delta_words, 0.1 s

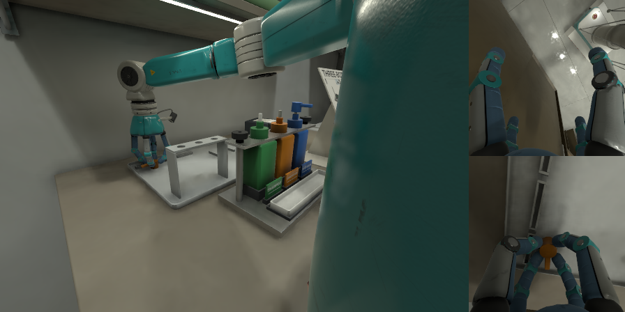R -226 195 490, 1 100 0, 23 0 -97, 22, tips 0 -17 123, 19 0 123, 0 19 123, -16 0 124. L -445 -56 -292, 0 100 0, 51 0 86, 126, tips 0 73 123, 73 0 123, 0 -73 123, -73 0 123. Base. Head -60 20. Camera 222, 0 35 94, 100 0 0

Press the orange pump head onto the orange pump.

R right 0 close 17t500504500i498500500m500497499r503500499 B500500500
